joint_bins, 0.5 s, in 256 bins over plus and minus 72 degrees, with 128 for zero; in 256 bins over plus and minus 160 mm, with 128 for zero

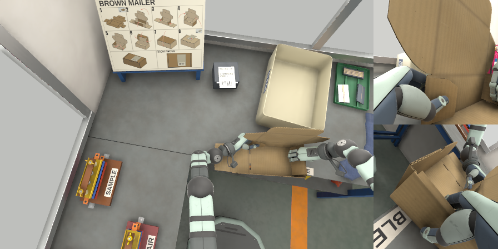R joints 102 23 45 63 24 -51 -121, 564 -147 847, 0 -5 -100, -11 99 -5, 30, tips 13 27 105, 18 70 105, 3 70 105, -11 70 102. L joints 78 11 6 47 -74 17 -1, 602 39 858, 5 -93 -35, -89 12 -44, 0, tips 17 -36 102, 19 -52 106, 4 -45 105, -10 -40 102. Torso joints 709. Base. Camera 304 302 1827, 32 6 -94, 17 -98 0

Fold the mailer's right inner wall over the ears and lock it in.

126 129 129 126 126 125 128 50 129 138 124 128 123 128 128 125 128 128 126 128 128 128 128 128 128 128 128 0 128 128 128 128 128 128 128 128 128 128 128 128 128 128 128 128
